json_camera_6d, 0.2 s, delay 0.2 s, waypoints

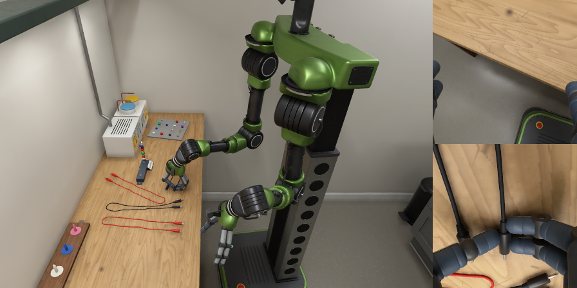R -192 212 1356, -5 88 48, 98 13 -13, 6, tips 0 -13 128, 12 10 130, -12 11 131. L -16 328 935, -45 87 22, -37 -41 84, 126, tips 0 75 145, 12 -74 147, -12 -74 147. Base. Camera 961, 3 -82 -58
{"right": {"position": [-0.192, 0.212, 1.356], "rotation": [0.180, -0.463, 0.868, 0.982, 0.130, -0.134], "gripper": 0.006, "thumb": [0.000, -0.013, 0.128], "index": [0.012, 0.010, 0.130], "middle": [-0.012, 0.011, 0.131]}, "left": {"position": [-0.016, 0.328, 0.935], "rotation": [-0.815, -0.293, -0.501, -0.368, -0.406, 0.836], "gripper": 0.126, "thumb": [0.000, 0.075, 0.145], "index": [0.012, -0.074, 0.147], "middle": [-0.012, -0.074, 0.147]}, "base": [0.000, 0.000, 0.000]}

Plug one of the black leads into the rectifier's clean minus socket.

{"right": {"position": [-0.191, 0.214, 1.358], "rotation": [0.180, -0.463, 0.868, 0.982, 0.126, -0.137], "gripper": 0.000, "thumb": [0.000, 0.009, 0.111], "index": [0.012, -0.006, 0.120], "middle": [-0.012, -0.008, 0.119]}, "left": {"position": [-0.017, 0.328, 0.936], "rotation": [-0.815, -0.292, -0.500, -0.368, -0.405, 0.837], "gripper": 0.126, "thumb": [0.000, 0.075, 0.145], "index": [0.012, -0.074, 0.147], "middle": [-0.012, -0.074, 0.147]}, "base": [0.000, 0.000, 0.000]}
